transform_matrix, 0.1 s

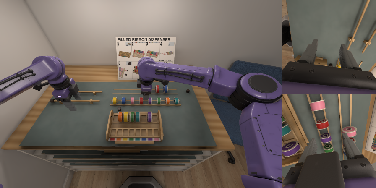R 564 -26 117, 25 -1 -97, 97 0 25, 69. L 467 323 145, 0 0 -100, 100 0 0, 57. Base. Camera 129 0 593, 66 0 -75, 0 -100 0
right matrix: 0.000 0.968 0.251 0.564 1.000 0.002 -0.005 -0.026 -0.006 0.251 -0.968 0.117; gripper: 0.069
left matrix: -0.002 1.000 0.002 0.467 1.000 0.002 -0.005 0.323 -0.005 0.002 -1.000 0.145; gripper: 0.057
base: 0.000 0.000 0.000

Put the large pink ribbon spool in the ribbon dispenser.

right matrix: 0.000 0.966 0.259 0.632 1.000 0.002 -0.006 -0.050 -0.006 0.259 -0.966 0.109
left matrix: -0.002 1.000 0.001 0.467 1.000 0.002 -0.005 0.323 -0.005 0.001 -1.000 0.145
